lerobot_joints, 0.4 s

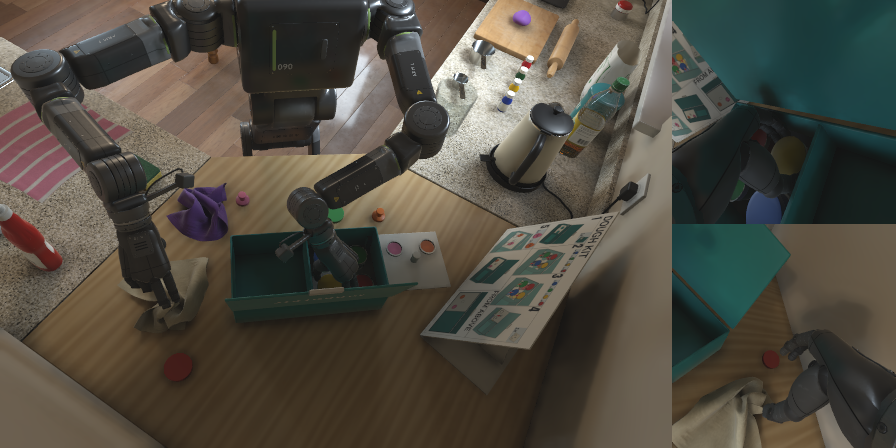R joints 82 66 -77 97 73 -61 23, 533 -345 182, 1 1 -100, 98 18 1, 74, tips 15 2 125, 24 91 126, 6 91 125, -10 40 66, -21 39 60. L joints 83 2 -101 71 52 -91 120, 551 -8 60, 6 -6 -100, -71 -70 0, 50, tips 15 -11 124, 24 -76 125, 6 -76 125, -10 -43 56, -22 -42 51. Torso joints 393. Base. Camera 926 -199 988, -49 22 -85, 22 97 12
{"right_j1.pos": 81.9, "right_j2.pos": 66.0, "right_j3.pos": -76.8, "right_j4.pos": 97.3, "right_j5.pos": 73.4, "right_j6.pos": -61.1, "right_j7.pos": 23.5, "right_grip.pos": 77, "right_thumb_x.pos": 14.9, "right_thumb_y.pos": 2.3, "right_thumb_z.pos": 124.5, "right_index_x.pos": 24.1, "right_index_y.pos": 91.1, "right_index_z.pos": 125.9, "right_middle_x.pos": 6.3, "right_middle_y.pos": 91.4, "right_middle_z.pos": 125.1, "right_ring_x.pos": -9.9, "right_ring_y.pos": 40.0, "right_ring_z.pos": 66.1, "right_little_x.pos": -21.5, "right_little_y.pos": 38.8, "right_little_z.pos": 59.7, "left_j1.pos": 83.0, "left_j2.pos": 1.9, "left_j3.pos": -100.6, "left_j4.pos": 71.5, "left_j5.pos": 51.7, "left_j6.pos": -90.9, "left_j7.pos": 120.2, "left_grip.pos": 52, "left_thumb_x.pos": 14.5, "left_thumb_y.pos": -10.7, "left_thumb_z.pos": 124.1, "left_index_x.pos": 24.3, "left_index_y.pos": -76.0, "left_index_z.pos": 125.3, "left_middle_x.pos": 5.8, "left_middle_y.pos": -76.2, "left_middle_z.pos": 124.9, "left_ring_x.pos": -9.8, "left_ring_y.pos": -42.7, "left_ring_z.pos": 56.1, "left_little_x.pos": -21.5, "left_little_y.pos": -41.9, "left_little_z.pos": 50.6, "t1.pos": 393.0, "forward.pos": 0.0, "left.pos": 0.0, "turn_left.pos": 0.0}

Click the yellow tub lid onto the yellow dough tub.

{"right_j1.pos": 81.8, "right_j2.pos": 66.0, "right_j3.pos": -76.8, "right_j4.pos": 97.4, "right_j5.pos": 73.4, "right_j6.pos": -61.0, "right_j7.pos": 23.5, "right_grip.pos": 77, "right_thumb_x.pos": 15.0, "right_thumb_y.pos": 2.3, "right_thumb_z.pos": 124.5, "right_index_x.pos": 24.0, "right_index_y.pos": 90.5, "right_index_z.pos": 125.8, "right_middle_x.pos": 6.2, "right_middle_y.pos": 90.7, "right_middle_z.pos": 125.2, "right_ring_x.pos": -10.0, "right_ring_y.pos": 39.9, "right_ring_z.pos": 65.7, "right_little_x.pos": -21.4, "right_little_y.pos": 38.8, "right_little_z.pos": 59.6, "left_j1.pos": 83.5, "left_j2.pos": 2.2, "left_j3.pos": -100.2, "left_j4.pos": 72.1, "left_j5.pos": 52.0, "left_j6.pos": -91.5, "left_j7.pos": 120.1, "left_grip.pos": 37, "left_thumb_x.pos": 16.5, "left_thumb_y.pos": -33.7, "left_thumb_z.pos": 121.2, "left_index_x.pos": 22.7, "left_index_y.pos": -65.5, "left_index_z.pos": 123.3, "left_middle_x.pos": 5.8, "left_middle_y.pos": -64.6, "left_middle_z.pos": 121.8, "left_ring_x.pos": -9.9, "left_ring_y.pos": -42.8, "left_ring_z.pos": 55.9, "left_little_x.pos": -21.1, "left_little_y.pos": -41.9, "left_little_z.pos": 50.5, "t1.pos": 393.1, "forward.pos": -0.1, "left.pos": 0.0, "turn_left.pos": 0.0}
